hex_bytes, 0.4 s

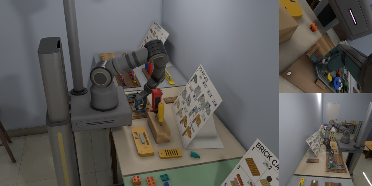R 2 865 1471, 4 99 15, -98 7 -20, 7, tips 13 26 104, 13 55 105, 6 38 53. Base. Camera 901, 0 46 89, 100 1 0

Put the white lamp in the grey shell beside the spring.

7E47EE8247738EF804FFF800800800800800800800800800800800800
